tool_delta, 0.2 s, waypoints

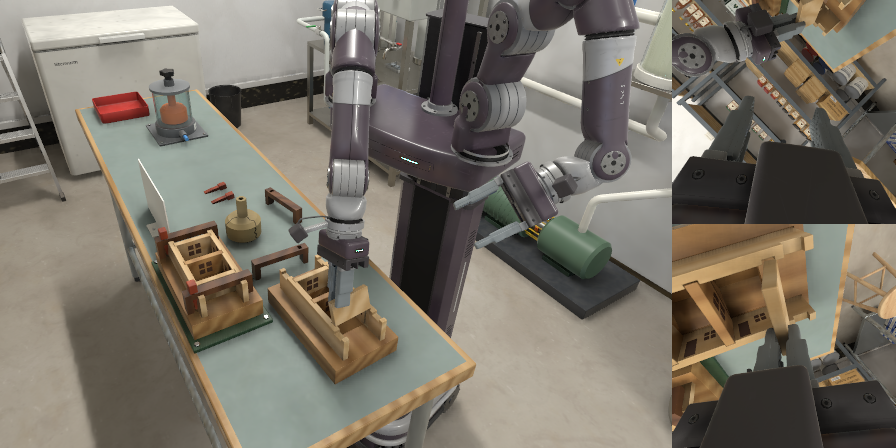R 28 645 670, -3 94 -34, 55 -27 -79, 11. L 237 464 664, -87 47 -15, 45 61 -66, 62. Base. Camera 782, 2 58 81, 100 -3 0

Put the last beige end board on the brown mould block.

R502499501504499499489 L500500500500500500500 B500500500
